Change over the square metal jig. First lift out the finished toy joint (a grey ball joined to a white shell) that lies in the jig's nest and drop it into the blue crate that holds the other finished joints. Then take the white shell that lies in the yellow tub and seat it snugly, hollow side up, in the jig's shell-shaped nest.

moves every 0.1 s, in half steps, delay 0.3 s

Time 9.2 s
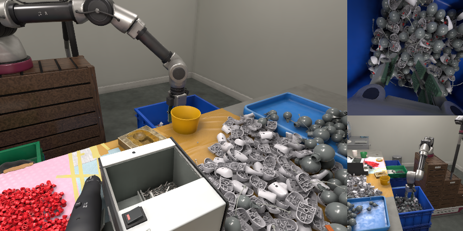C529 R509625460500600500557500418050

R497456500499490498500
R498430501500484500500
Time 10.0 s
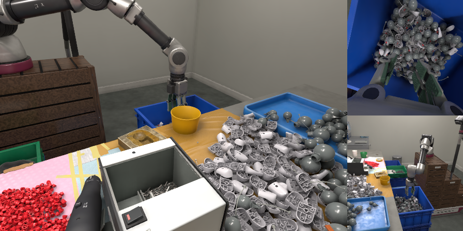C529 R509607460501600500570499428049

R501402453500462500486
R503418439500462503500
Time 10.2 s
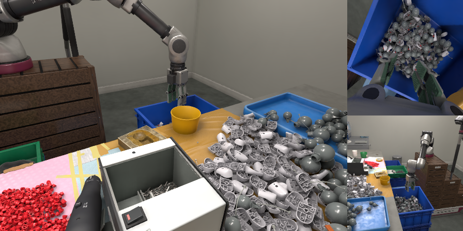C529 R509598460501600500575499434049

R504432426500462503500
R505448413500460500500
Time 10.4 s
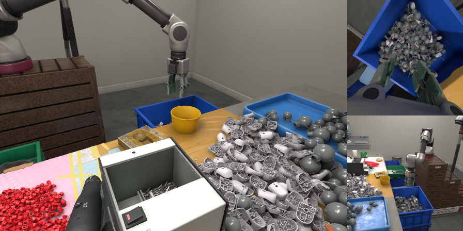C529 R509583456501600500585499447049

R507460402499460498500
R506478395498464501500
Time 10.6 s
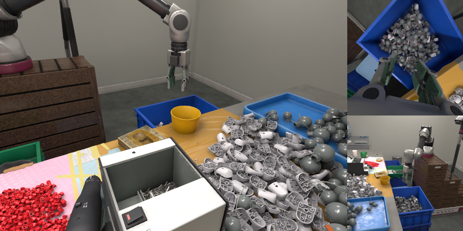C529 R510574450501600500592499460049

R507488389498466501500
R508496387499466498500
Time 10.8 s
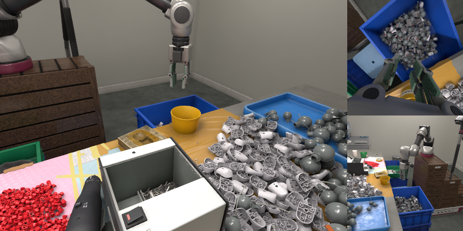C529 R511569441501600500597500474035

R507500389499466498500
R507506402498470497500
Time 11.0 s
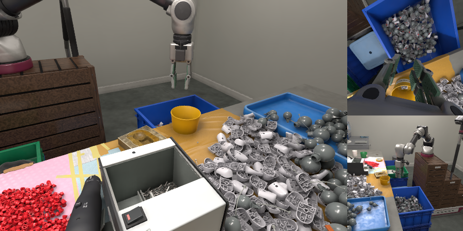C529 R512566430500600500599500488035

R505514418497476495500
R503514439495484493500
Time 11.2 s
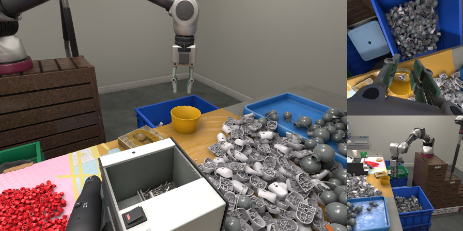C529 R513566418500600500600500501036

R502512462497490495500
R500504483
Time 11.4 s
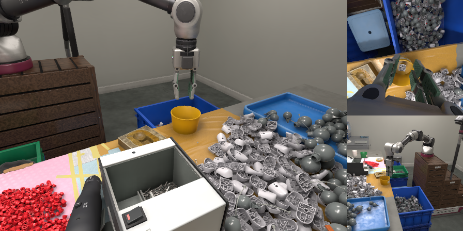C529 R513567409500600500600499510035

R499500496
R498496501499500498500
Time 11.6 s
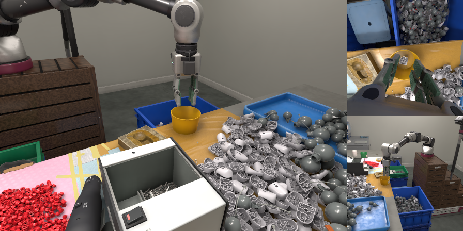C529 R514569400503600499598497519035

hold
hold
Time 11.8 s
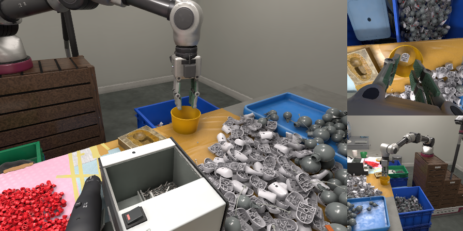C529 R514570397504600499598497521035

R498512501500498500500
R501532502
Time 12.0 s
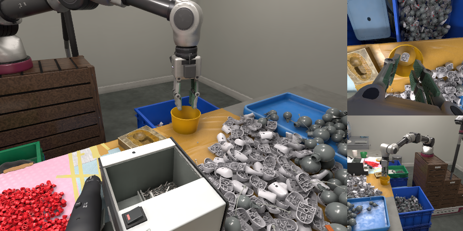C529 R514570397504600498598496521035

R501550502500498500500
R501556502
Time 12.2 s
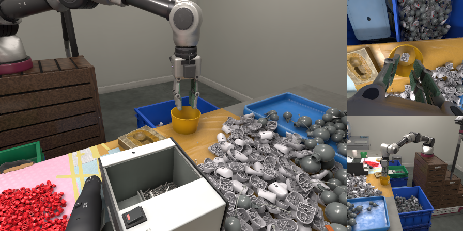C529 R514570397504600498598496521035

R500550500
R498538501
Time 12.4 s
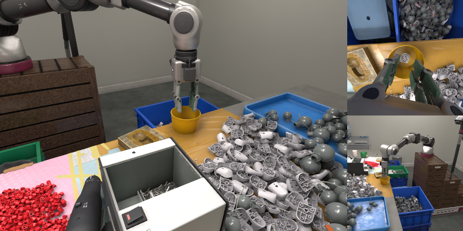C529 R514574397504600498598496522035

R498526501
R497522500
